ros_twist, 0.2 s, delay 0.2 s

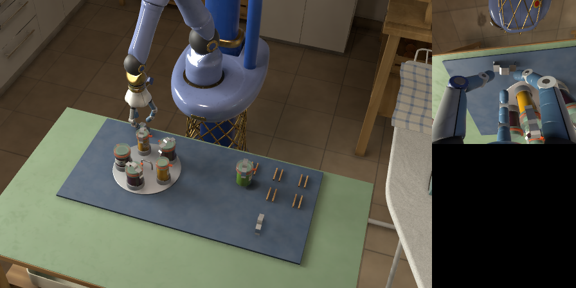R 325 -154 82, 0 0 -100, 59 81 0, 39, tips 0 -27 146, 24 14 146, -24 14 146. Base. Camera 1719 542 1537, -67 -20 -72, -31 95 3

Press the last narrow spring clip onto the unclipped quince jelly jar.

twist: {linear: {x: 0.000, y: 0.000, z: -0.003}, angular: {x: 0.01, y: 0.00, z: 0.01}}
gripper: {position: 0.039}
thumb: {thumb_x: 0.000, thumb_y: 0.000, thumb_z: 0.000}
index: {index_x: 0.000, index_y: 0.000, index_z: 0.000}
middle: {middle_x: 0.000, middle_y: 0.000, middle_z: 0.000}
cmd_vel: {linear: {x: 0.000, y: 0.000}, angular: {z: 0.00}}
